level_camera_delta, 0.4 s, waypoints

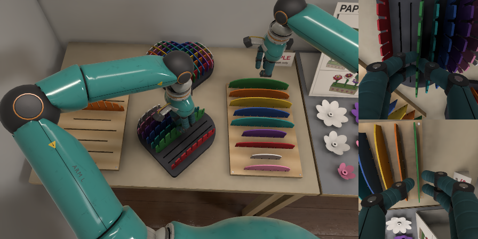R 265 694 539, 1 100 5, 4 -5 100, 10, tips 0 -14 146, 12 13 147, -12 13 147. L 12 725 365, 4 100 -8, -67 8 73, 0, tips 0 6 145, 12 -8 146, -12 -8 146. Base. Camera 819, 1 89 46, 100 -1 0

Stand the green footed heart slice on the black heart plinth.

R500500500500500500501t500500500i500500499m500500499 L502503496507500502500t500476486i500519491m500519490 B500500500
